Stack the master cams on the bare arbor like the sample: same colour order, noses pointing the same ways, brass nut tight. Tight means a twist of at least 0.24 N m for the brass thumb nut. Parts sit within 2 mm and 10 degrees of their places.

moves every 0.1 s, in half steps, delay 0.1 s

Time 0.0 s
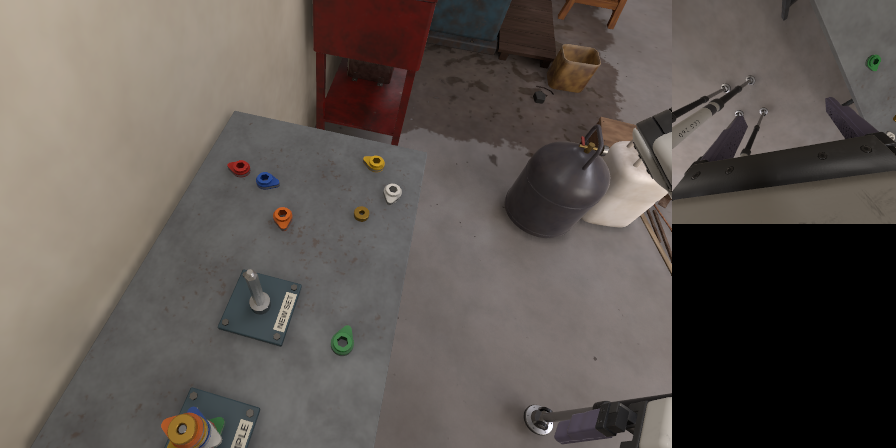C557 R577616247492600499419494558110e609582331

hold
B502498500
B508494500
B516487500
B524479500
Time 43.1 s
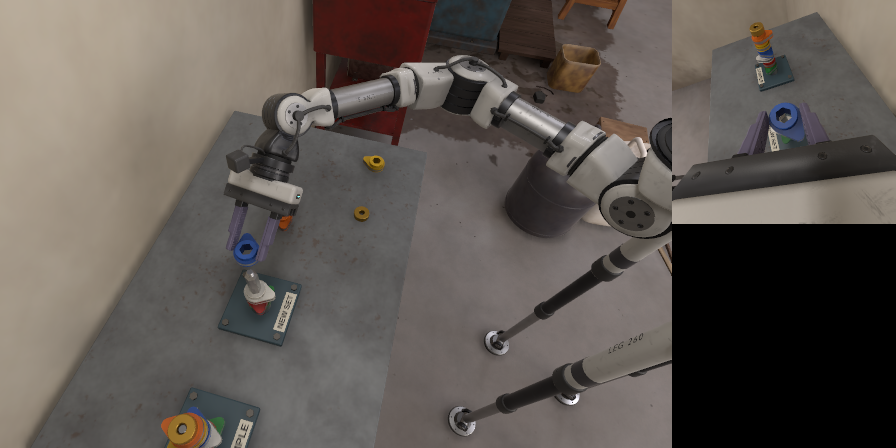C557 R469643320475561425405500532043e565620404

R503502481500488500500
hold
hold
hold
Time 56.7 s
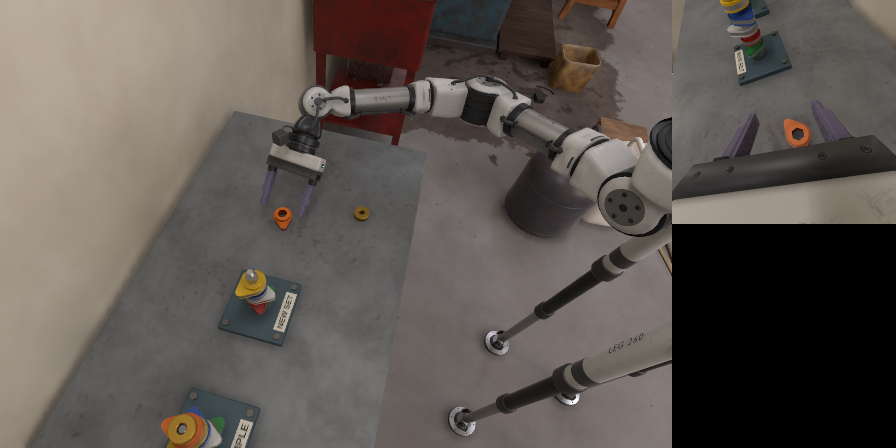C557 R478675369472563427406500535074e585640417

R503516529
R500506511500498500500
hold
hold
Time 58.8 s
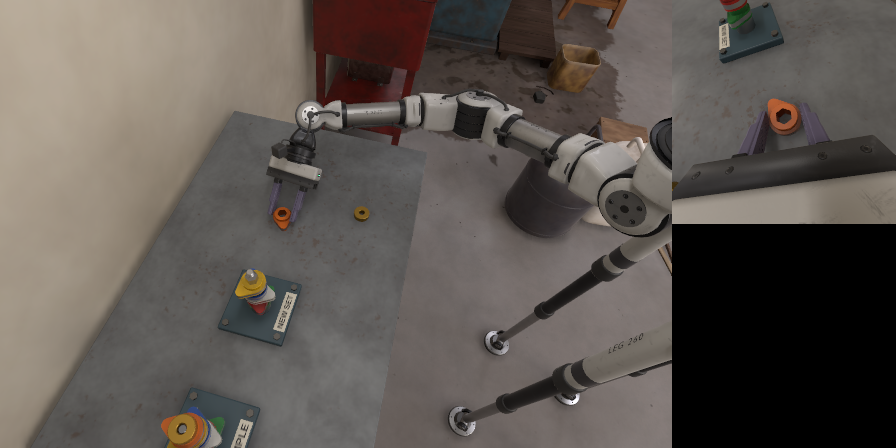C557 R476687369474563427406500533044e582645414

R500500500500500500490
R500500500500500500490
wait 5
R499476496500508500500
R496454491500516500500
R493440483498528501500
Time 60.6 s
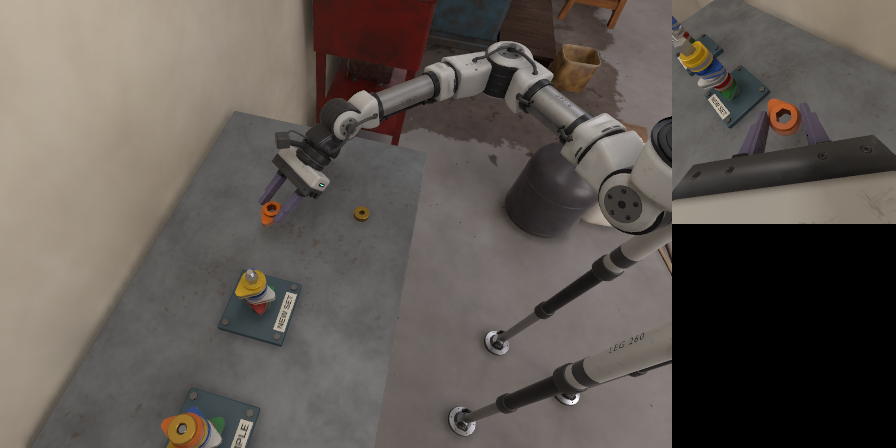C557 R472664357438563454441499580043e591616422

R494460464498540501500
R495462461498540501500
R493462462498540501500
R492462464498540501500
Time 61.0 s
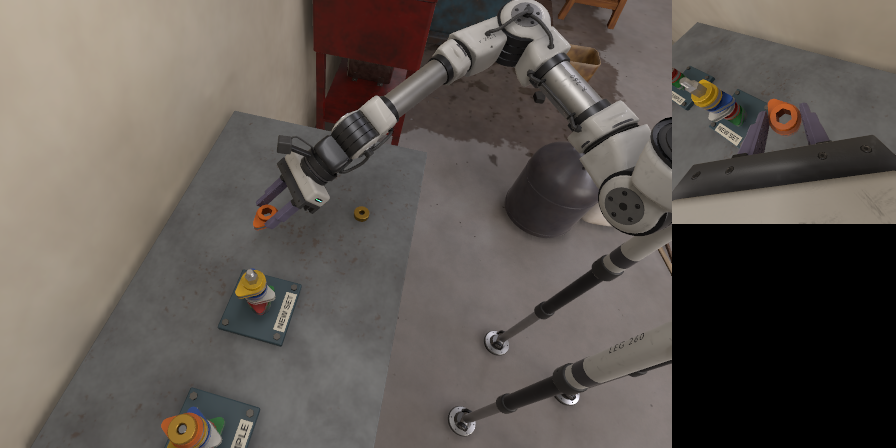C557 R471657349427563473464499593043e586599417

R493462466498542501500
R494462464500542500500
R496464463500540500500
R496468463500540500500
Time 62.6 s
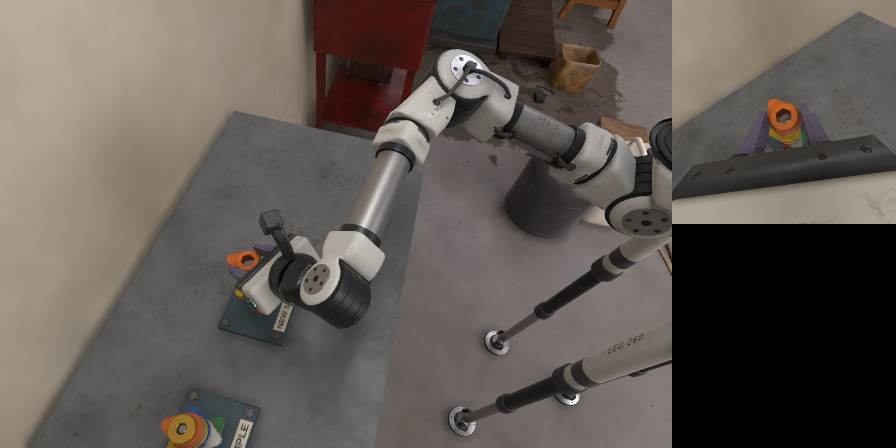C557 R469643317441563551565500576043e547596367

hold
R500500500
hold
hold
R500508500
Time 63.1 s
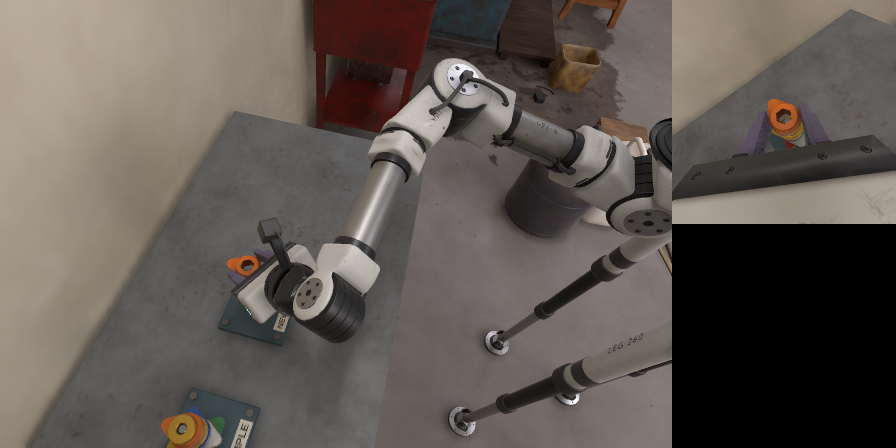C557 R469644317442563552567500574043e546596366

R499518503
R499524503
R501526502
R502524499
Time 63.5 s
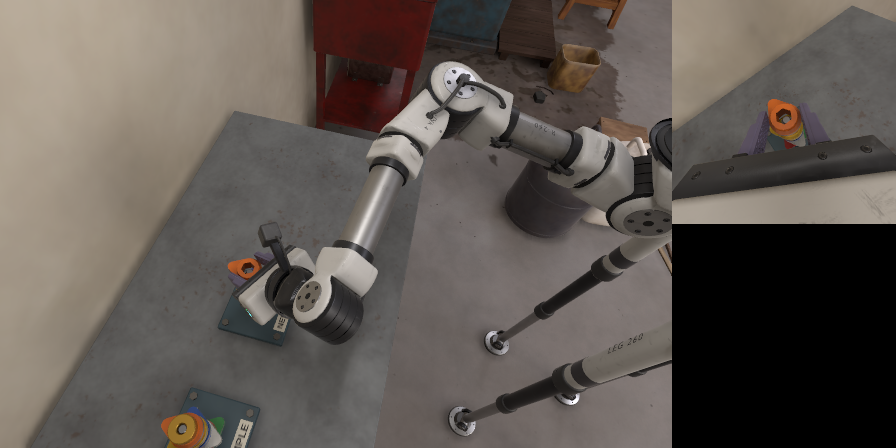C557 R469648317442563552567500574043e546599366

R500522500
R500520500
R500522500500500500521
hold
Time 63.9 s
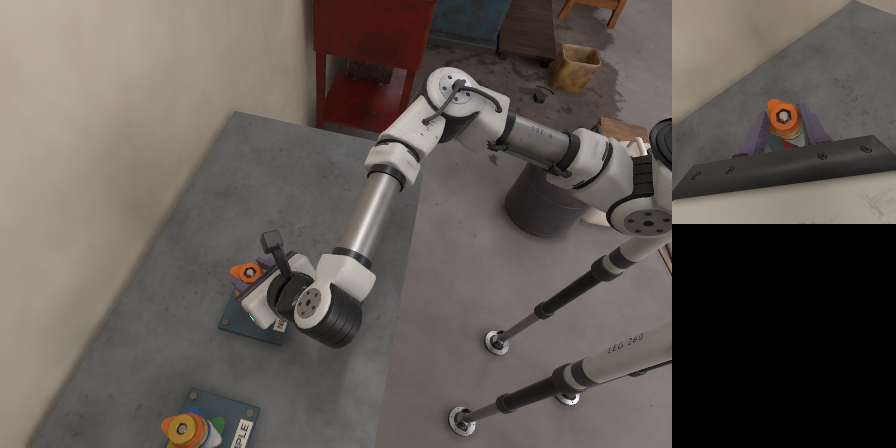C557 R469653317442563552567500574043e545601366

hold
hold
hold
hold
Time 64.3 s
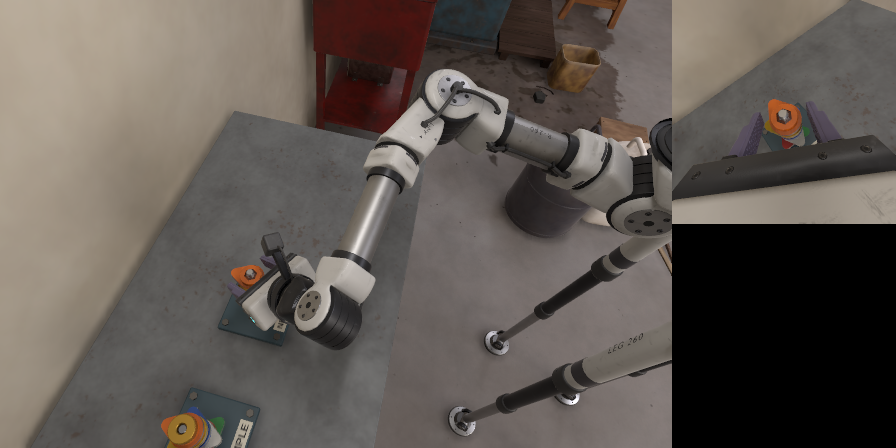C557 R469653317442563552567500574064e545601366

hold
hold
R509494490499490496500
R519490482495480493500
R527486482492470490503
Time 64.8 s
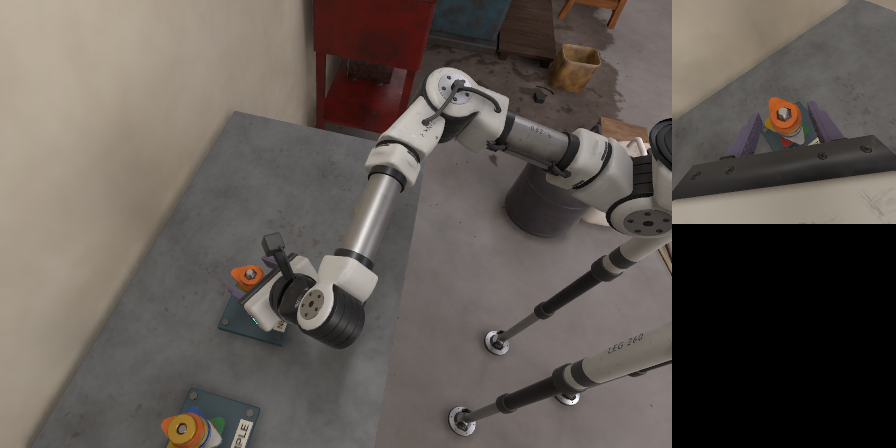C557 R471652315440565548562500578064e546600368

R530490490491466489500
R531496496492464486500
R531502503492464486500
R530506511494464485500
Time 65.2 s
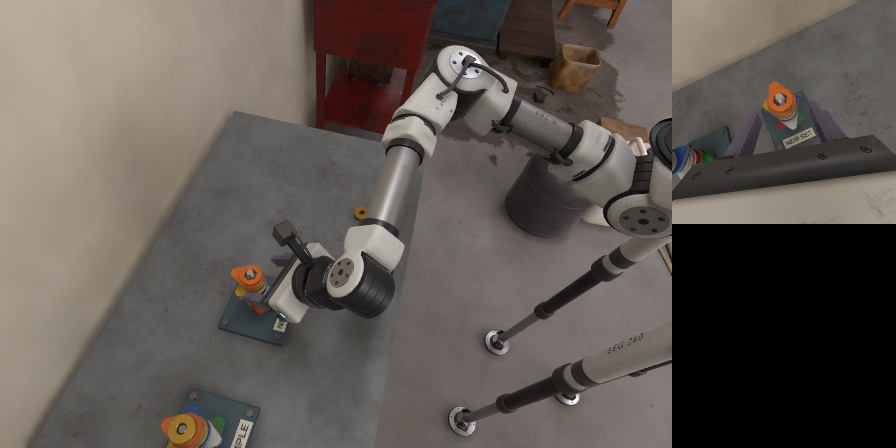C557 R477651314437572529541500591067e551598380

R532510520493464483500
R530514527495464483500
R530518531496462484503
R531520535496462484500
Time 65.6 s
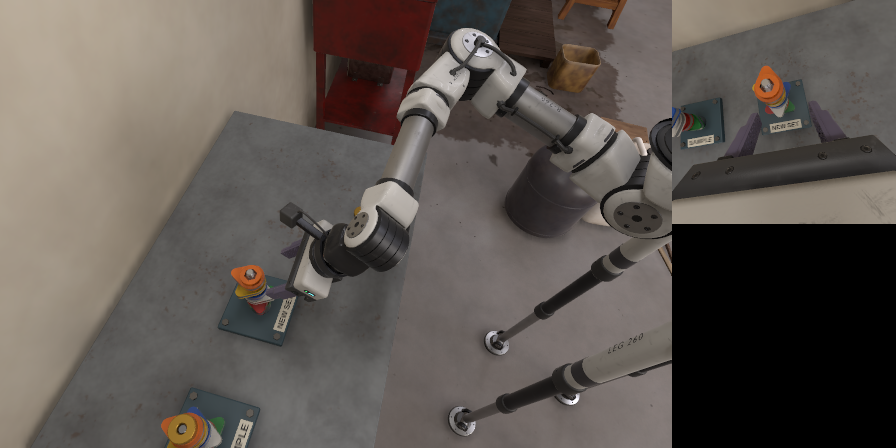C557 R483653318440579513520500598067e557599391

R533522539498464484504
R532524541500464485500
R532524541500464485505
R532524543502464484500
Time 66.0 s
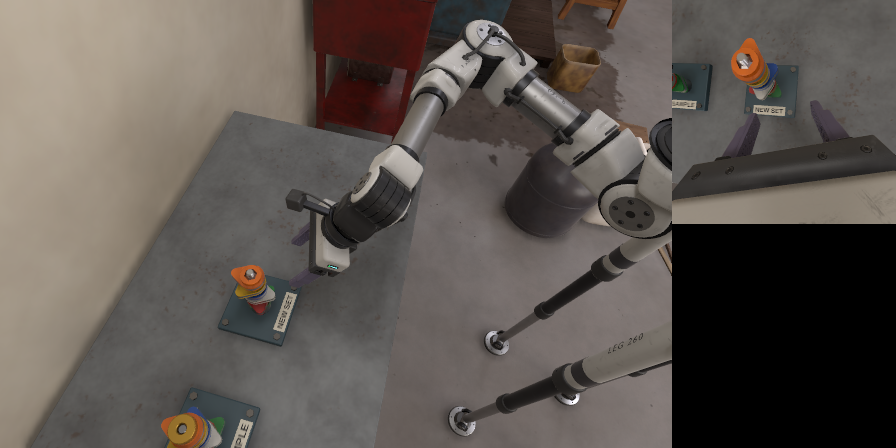C557 R489657326447585497494500600072e567603404

R534522542502464484500
R534524542504464483500
R532522543504464483500
R533524545505462485500
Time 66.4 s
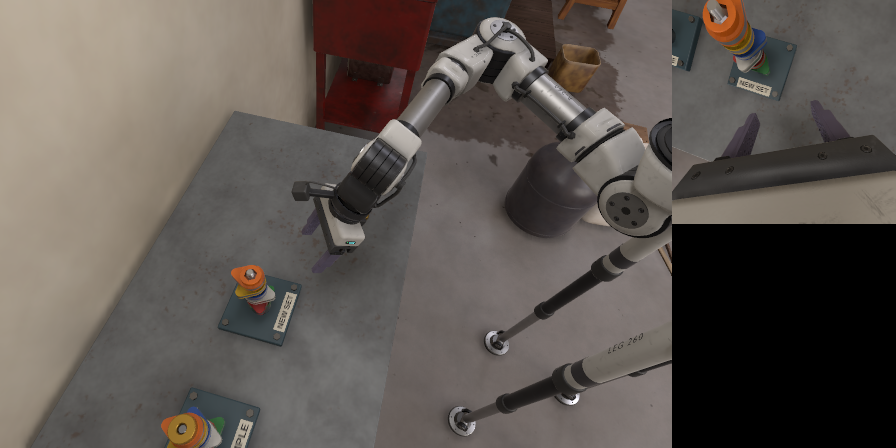C557 R497662336461591486466500594072e578607414

R533522545507462484503
R536522546507464486500
R533522545509464485500
R534524547509464485500
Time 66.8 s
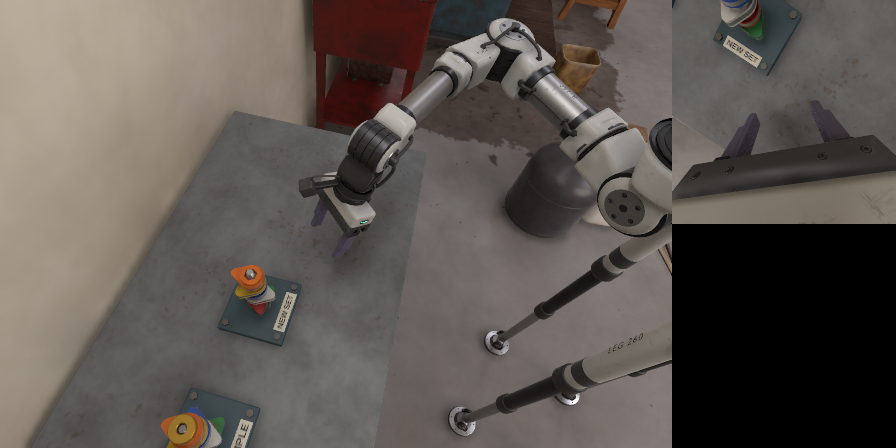C557 R504667345474595482443500582072e585609418

R534522547510464487500
R534522547511464489500
R532520547511462489500
R533522549513462488500
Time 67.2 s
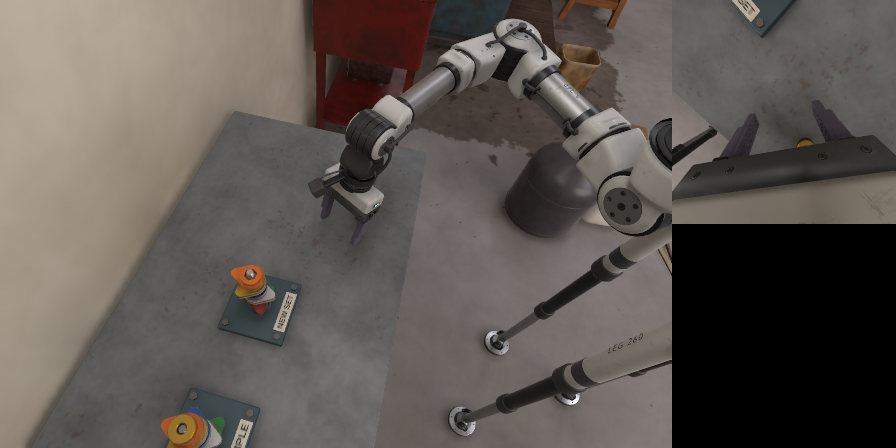C557 R510671355486598484424500565075e589611421

R533522549513464490500
R533522549513464490500
R533520549514464492500
R531520550514464492500
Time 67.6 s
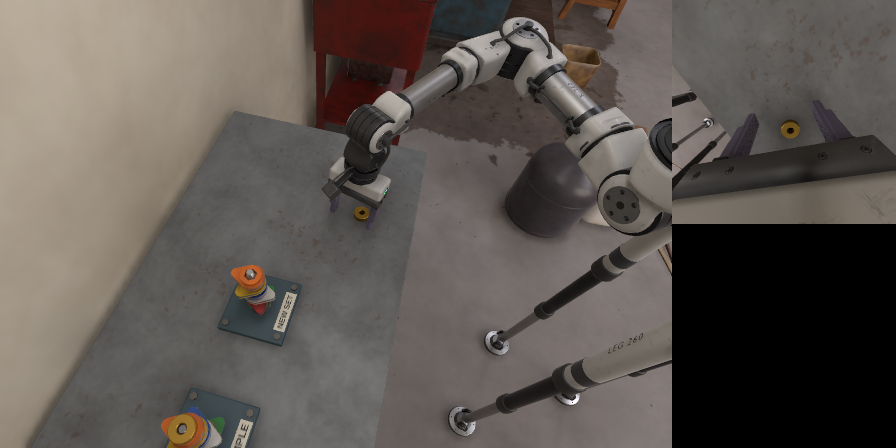C557 R516675363495599490411500546075e592611422

R529520546515466494500
R525516540513470495500
R518514529509478496500
R509506518506488498500
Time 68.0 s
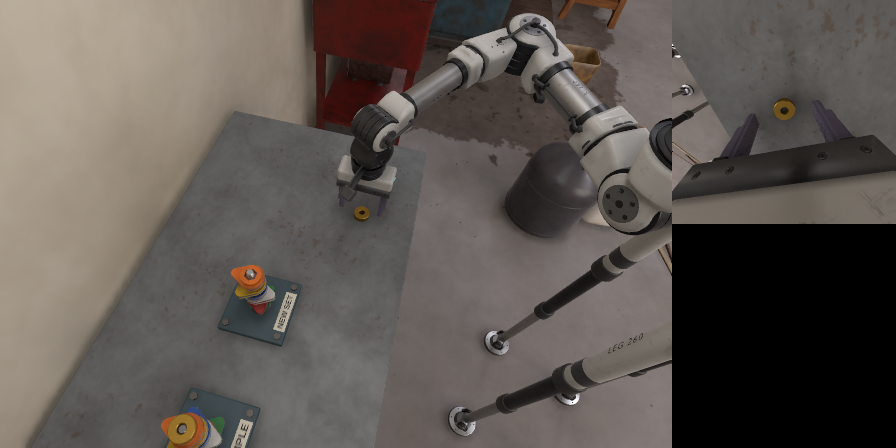C557 R522679373500600499403500523075e597609424

hold
hold
hold
R500518500500500500486
R500534500500500500479
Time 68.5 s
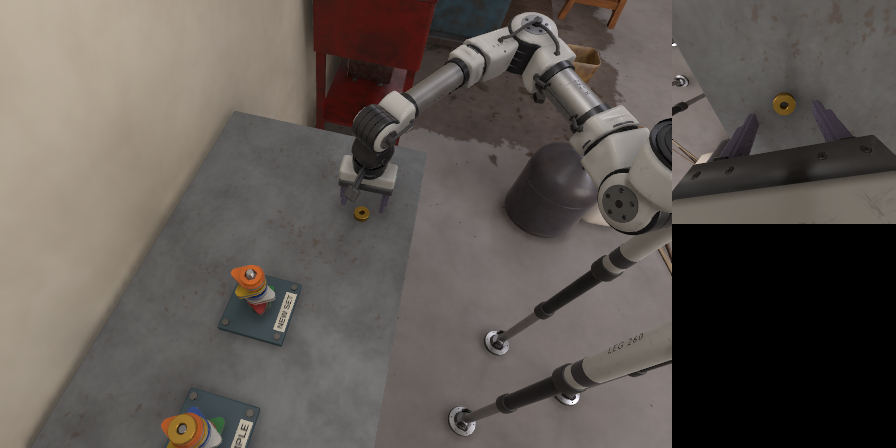C557 R522680374500600500402500522075e597610424

R500538500
R500530500500500500477
R501524502
R500520500
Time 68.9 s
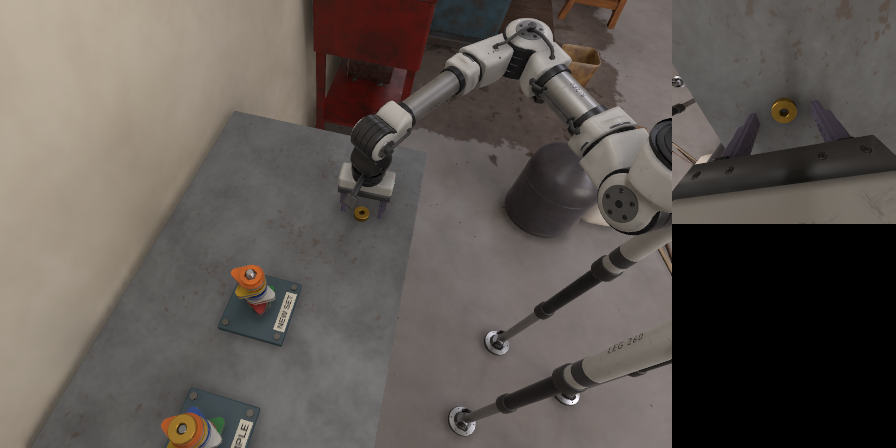C557 R522686374501600500402500521066e596612424

R500512500
hold
hold
R500500500500500500460
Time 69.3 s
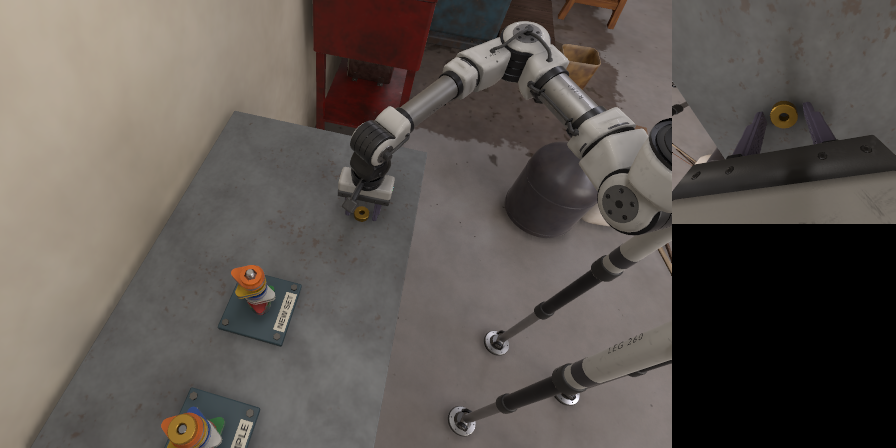C557 R522689374501600500402500521052e596614424

R500500500500500500460
R500500500500500500460
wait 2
R500500500500500500462
hold
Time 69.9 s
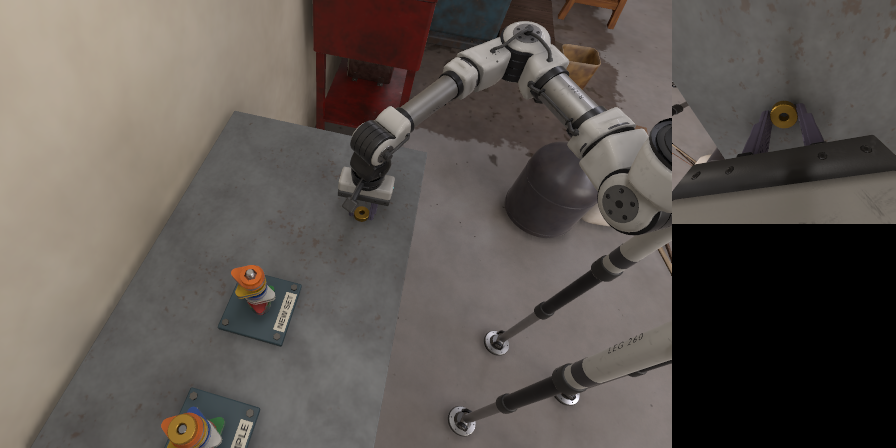C557 R522689374500600500402500521035e596614424

hold
R493474494500494500500
R486446486500486500500
R474428472500474500500
R467430461500466500500
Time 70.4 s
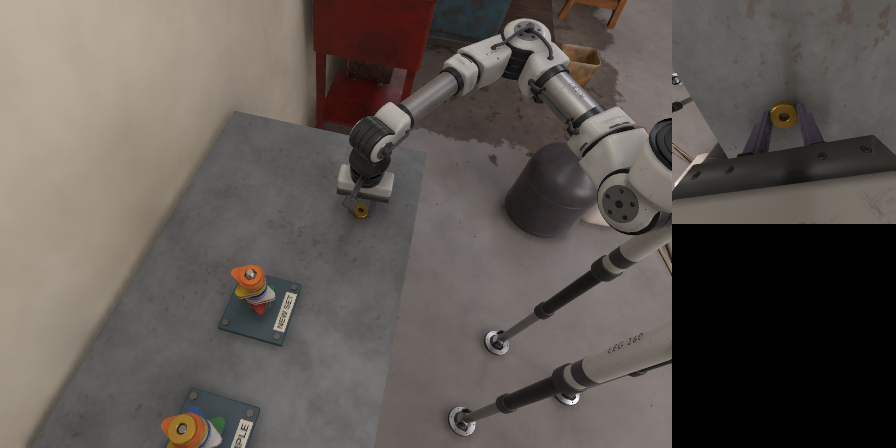C557 R521682372500600500401500515035e593609423

R458434454500460500500
R455436451500460500500
R453442448500460500500
R450446445500460500500
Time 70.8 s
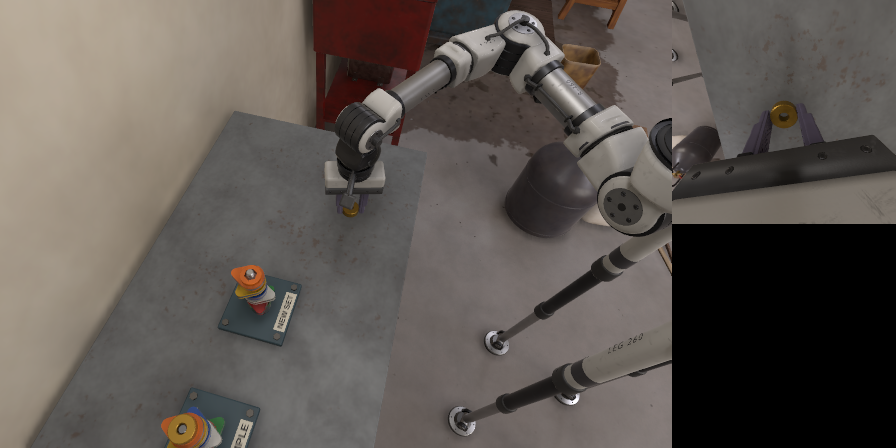C557 R512669363500600500401500488035e583604417

R447450444500460500500
R446452442500460500500
R446452440499460503500
R446452442499462503500
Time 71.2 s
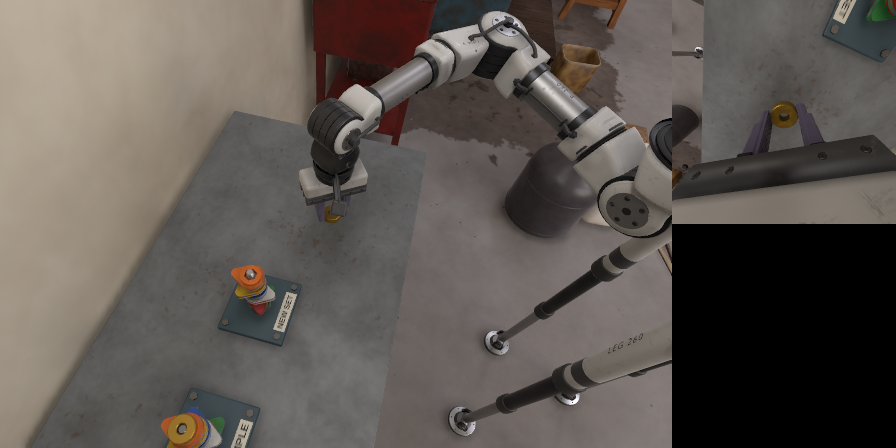C557 R502659351501600500408501460035e571601407

R446452442500462500500
R446454442500460500500
R445458438500460500500
R444464441501460502500
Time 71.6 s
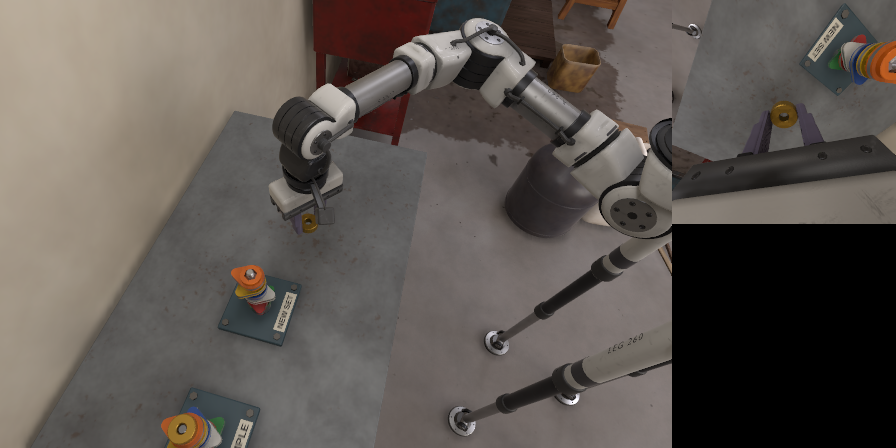C557 R491649339500600500423500437035e560599394

R443472439501460502500
R443480439500460500500
R442492437500462500500
R443500439500462500500
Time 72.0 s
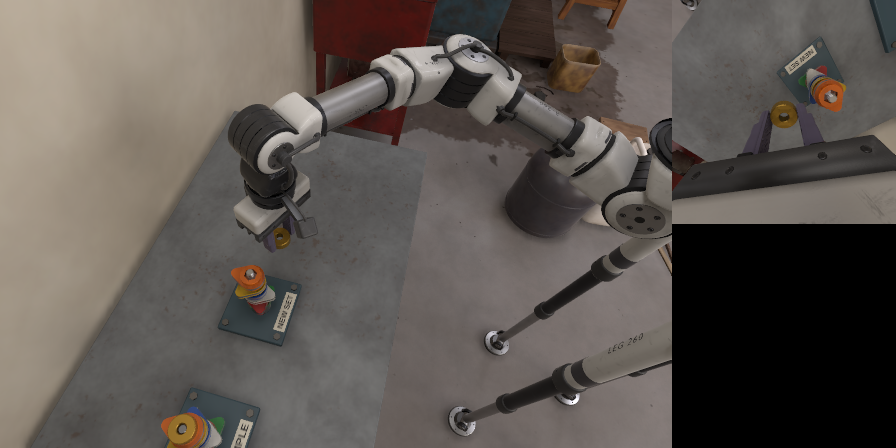C557 R481644328500600500440500420035e552598383

R451506447501468502500
R462508459501476502500
R480506478501488502500
hold
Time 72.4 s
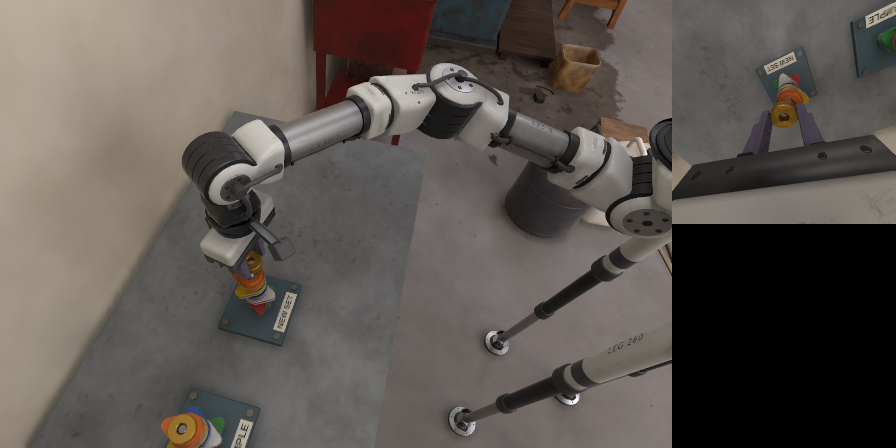C557 R470645317501600500461501408035e545600366

hold
hold
hold
R502506499
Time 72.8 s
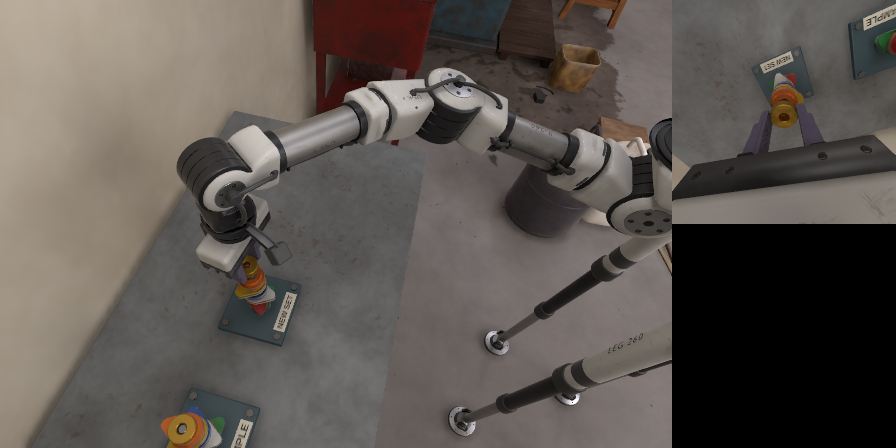C557 R470645316500600501461501408035e545600366

R502512499
R502514499
R500512500
R500510500
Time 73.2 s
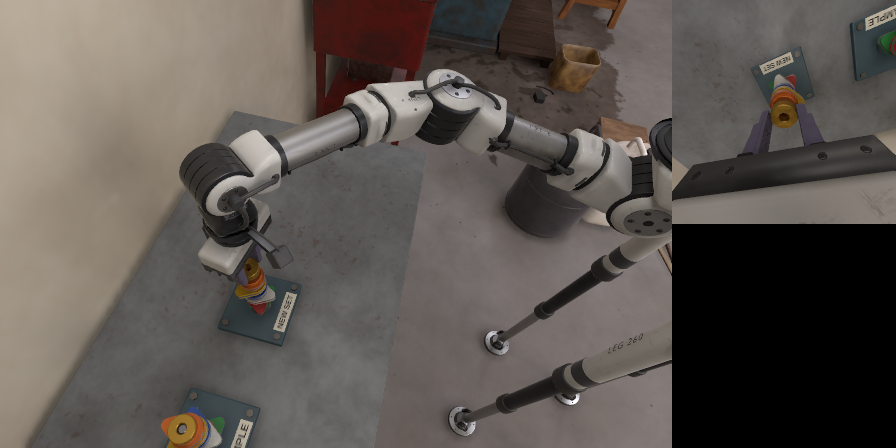C557 R471648316500600501461501408035e545601367

R500508500500506500500
R500504500498544501500
R500502500500586500500
R500502500500612500500
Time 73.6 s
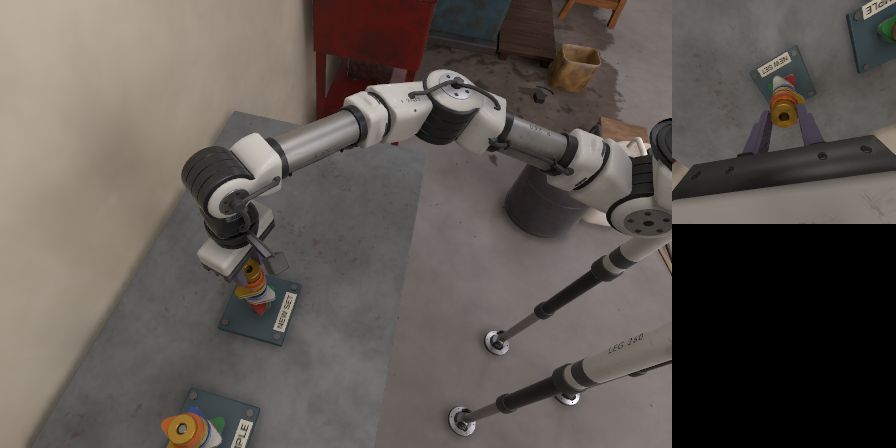C557 R471648316500600500437500422035e545601367

R500502500500616500500
R500502500500616500500
R500502500501616502500
R500502500501616502500
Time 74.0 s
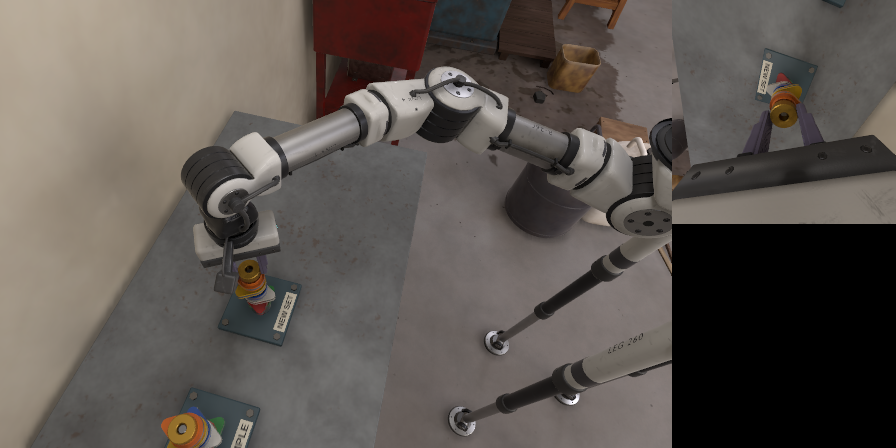C557 R471649316500600500400500492035e545600367

R500502500500616500500
R500502500500616500500
R500502500501616502500
R500502500501616502500
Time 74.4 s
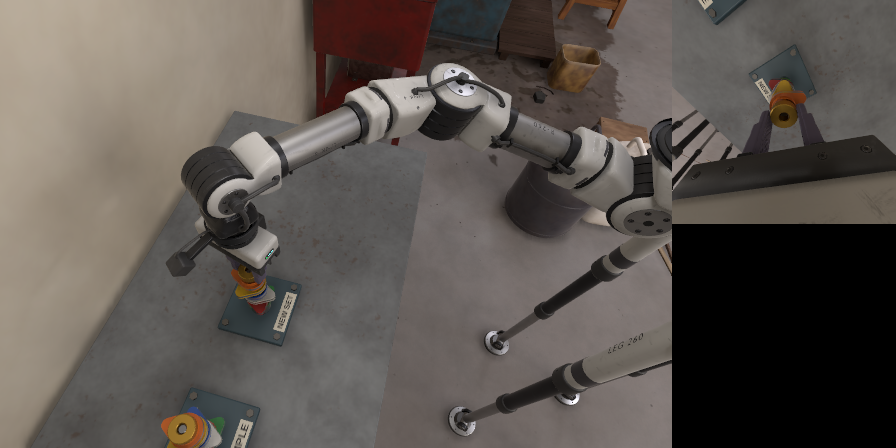C557 R471649316500600500426500567035e546598366

R500502500501616502500
R500502500500616500500
R500502500500616500500
R500502500500616500500
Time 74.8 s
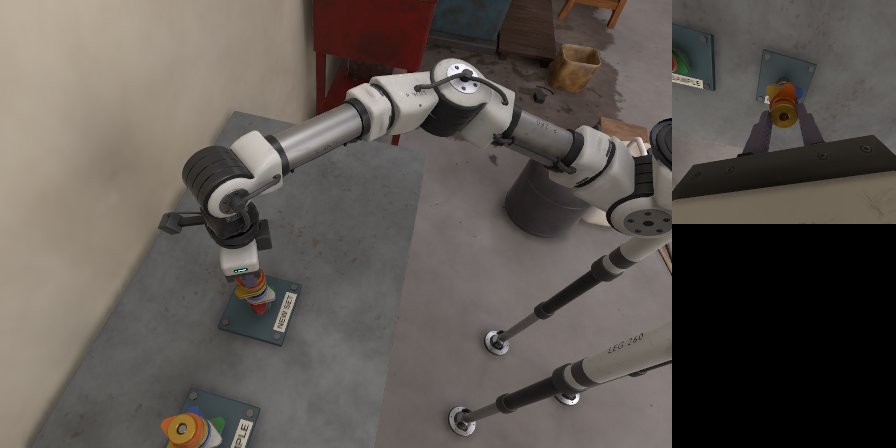C557 R471649316500600500487500599035e546597366

R500502500500616500500
R500500500500616500500
R500500500500618500500
R500500500500618500500
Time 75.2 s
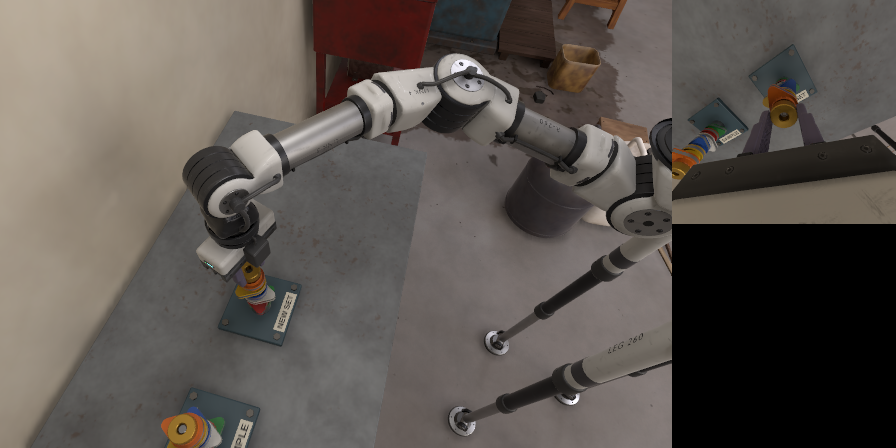C557 R471649316500600500571500571035e547594366

R500500500500616500500
R500500500500616500500
R500500500500616500500
R500500500500616500500
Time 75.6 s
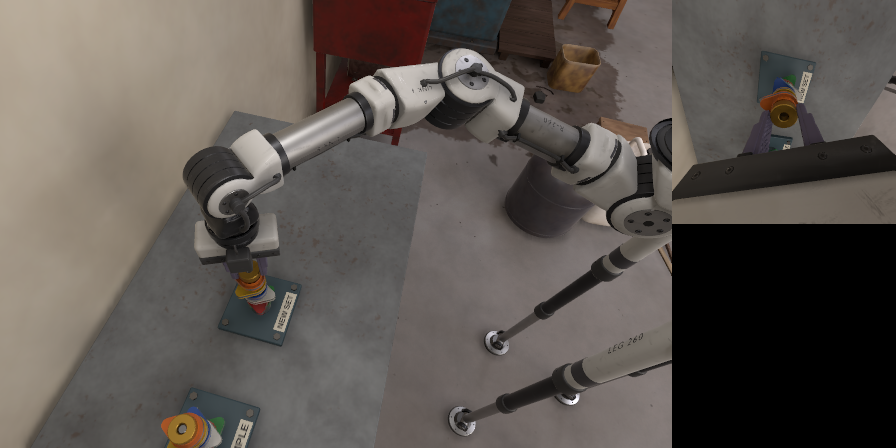C557 R471649316500600500600500508035e547592365

R500500500500608500500
R500500500500572500500
hold
hold
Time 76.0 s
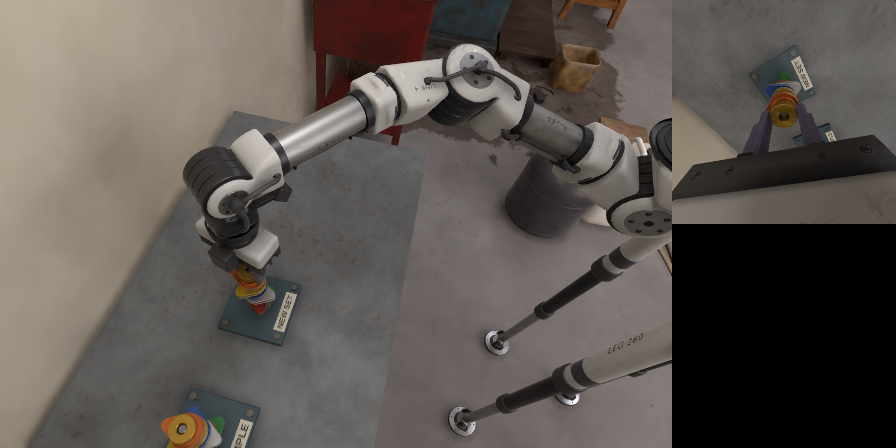C557 R471649316500600500586500449035e548590364

hold
R500500500500500500514
R500500500500500500510
hold
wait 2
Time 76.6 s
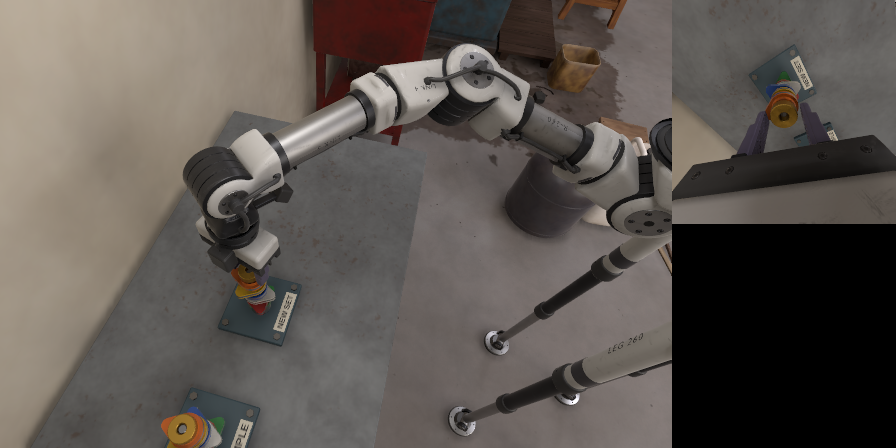C557 R471649316500600500586500448049e548590364

hold
hold
hold
R500500500500476500500
R500500500500432500500
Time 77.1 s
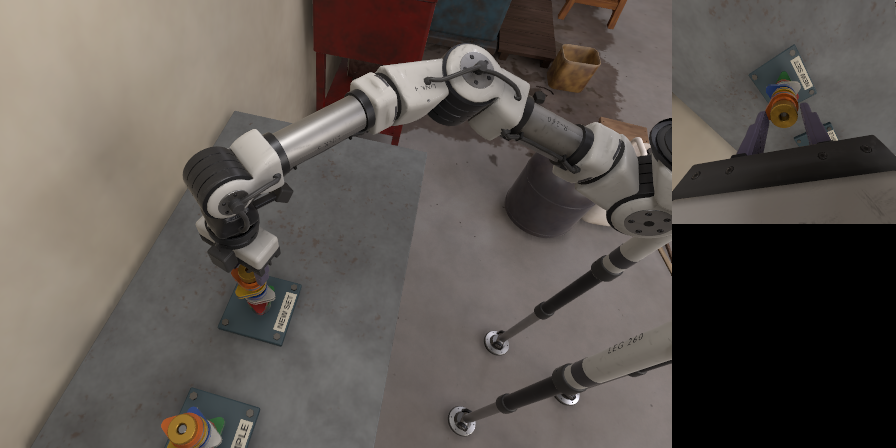C557 R471649316500600500588500453045e548590364

R500500500500396500500
R500500500500382500500
R500500500500382500500
R500502500500382500500
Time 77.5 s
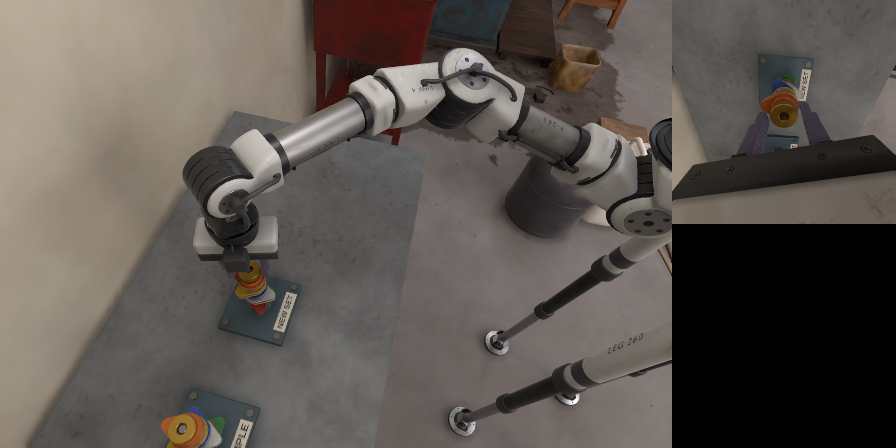C557 R471649316500600500596500527045e547593365

R500500500502382499500
R500500500500380500500
R499500498500380500500
R500502500500380500500
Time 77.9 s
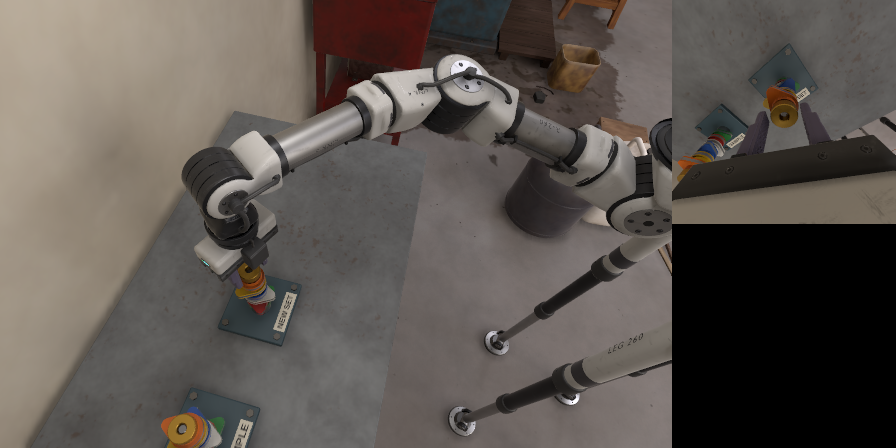C557 R471649316500600500545500589045e546595366

R500500500500382500500
R500500500500382500500
R500500500500382500500
R500500500500380500500
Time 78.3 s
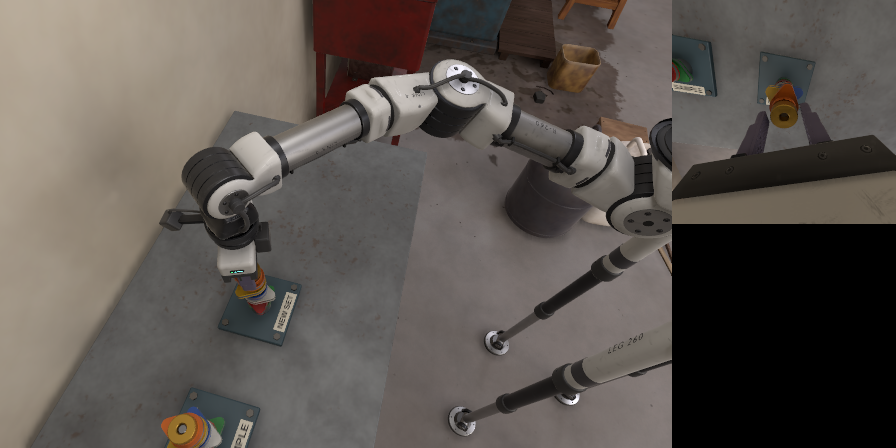C557 R471649316500600500465500594045e546598366

R500500500500380500500
R500500500500382500500
R500500500500382500500
R500500500500382500500
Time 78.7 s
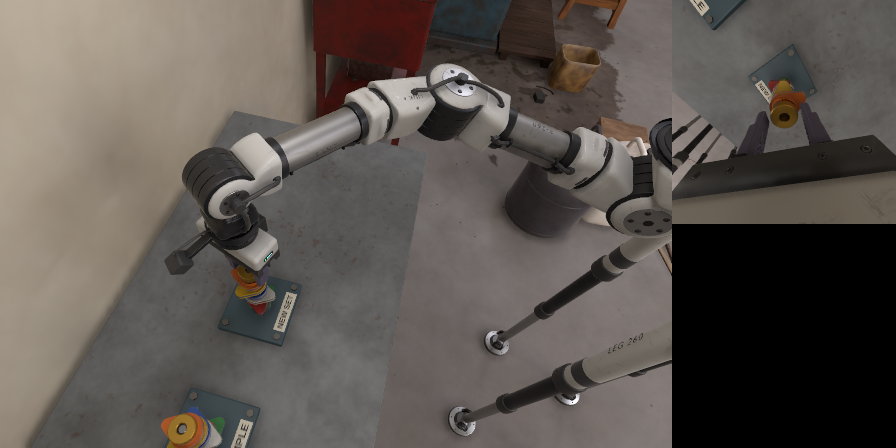C557 R471649316500600500412500547045e546599367

R500500500500382500500
R500500500500382500500
R500500500500380500500
R500502500499380498500
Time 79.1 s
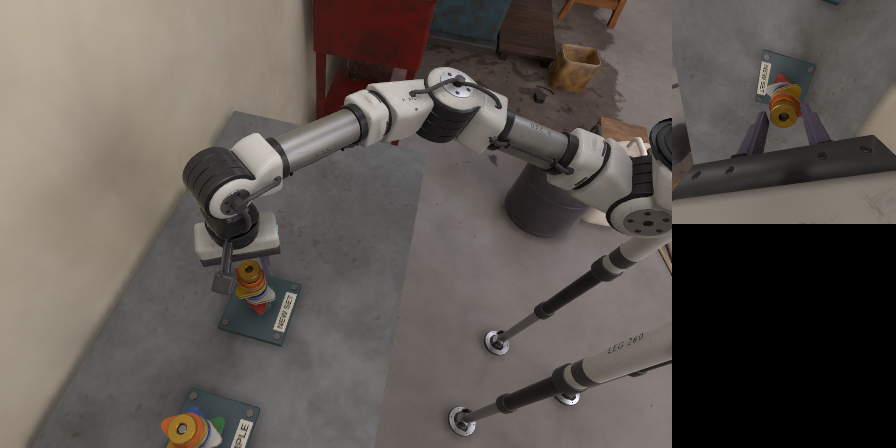C557 R471649316500600500410500457045e545601367

R500500500500382500500
R500500500500382500500
R500500500502382499500
R500500500502380499500
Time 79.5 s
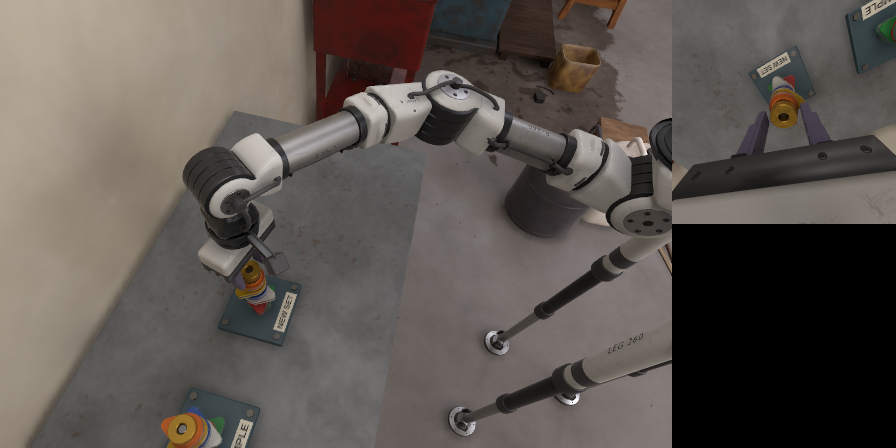C557 R471649316500600500461500408045e545602367

R500500500500406500500
R500500500500450500500
hold
R500500500500498500500
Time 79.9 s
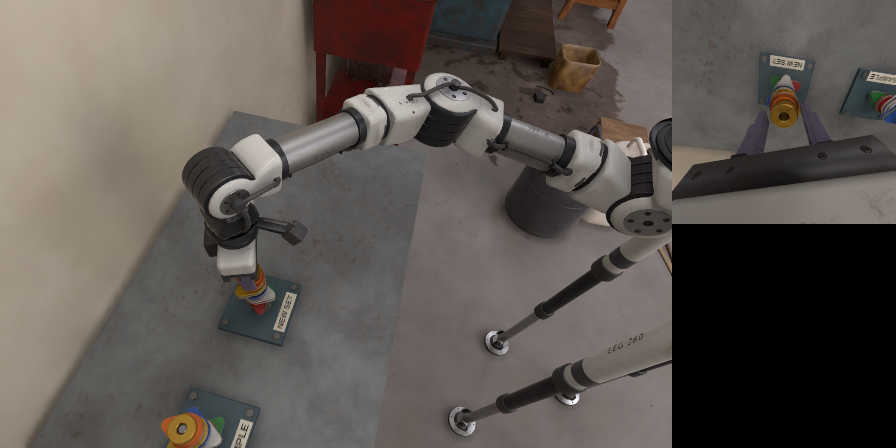C557 R471649316500600500514500401045e545603367

R500500500500500500460
R500500500500500500460
R500500500500500500460
R500500500500502500460
